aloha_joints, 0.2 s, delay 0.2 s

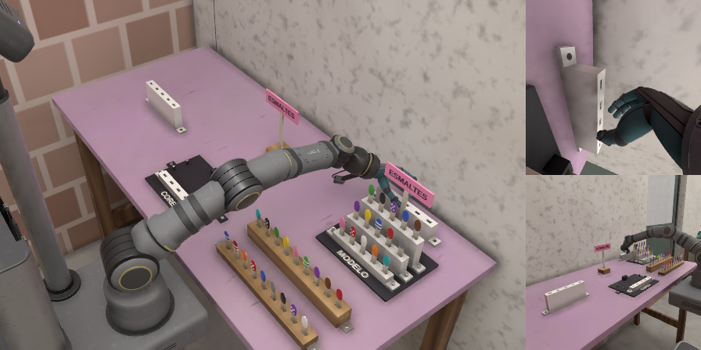R joints 13 58 24 54 -90 43 27, 723 -143 68, 10 -76 -64, 99 8 6, 35, tips 13 16 105, 18 63 105, 3 63 105. Torso joints 452. Base. Camera -174 -776 1046, 44 61 -66, 81 -59 0
[0.234, 1.020, 0.415, 0.945, -1.563, 0.748, 0.478, 0.43, 0.013, 0.016, 0.105, 0.018, 0.063, 0.105, 0.003, 0.063, 0.105, 0.452, 0.000, 0.000, 0.000]

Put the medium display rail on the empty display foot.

[0.225, 1.046, 0.388, 0.959, -1.596, 0.730, 0.538, 0.32, 0.013, 0.022, 0.105, 0.018, 0.059, 0.105, 0.004, 0.058, 0.105, 0.452, 0.000, 0.000, 0.000]
